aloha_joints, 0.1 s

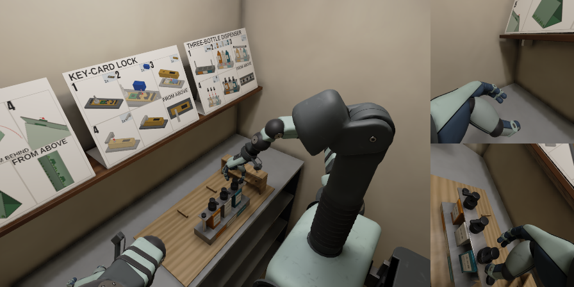R joints 135 64 58 124 58 -3 -57, 452 -236 188, -5 -2 -100, 89 46 -5, 44, tips 12 10 104, 20 66 105, 6 67 106, -8 34 52. L joints 153 37 22 136 66 36 87, 495 342 226, 75 -17 -64, -21 -98 1, 47, tips 12 -9 104, 20 -69 105, 6 -69 105, -8 -34 55. Torso joints 748. Base. Camera 19 384 866, 54 -63 -56, -76 -65 -1
[2.667, 0.654, 0.379, 2.371, 1.148, 0.637, 1.512, 0.58, 0.012, -0.009, 0.104, 0.020, -0.069, 0.105, 0.006, -0.069, 0.105, -0.008, -0.034, 0.055, 2.363, 1.122, 1.006, 2.163, 1.010, -0.052, -0.987, 0.54, 0.012, 0.010, 0.104, 0.020, 0.066, 0.105, 0.006, 0.067, 0.106, -0.008, 0.034, 0.052, 0.748, 0.000, 0.000, 0.000]

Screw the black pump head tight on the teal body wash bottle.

[2.668, 0.651, 0.381, 2.373, 1.150, 0.635, 1.516, 0.59, 0.012, -0.009, 0.104, 0.020, -0.069, 0.105, 0.006, -0.069, 0.105, -0.008, -0.034, 0.055, 2.435, 1.269, 1.016, 2.091, 1.039, -0.188, -1.007, 0.58, 0.013, 0.008, 0.105, 0.020, 0.070, 0.105, 0.005, 0.070, 0.106, -0.008, 0.034, 0.055, 0.748, 0.000, 0.000, 0.000]
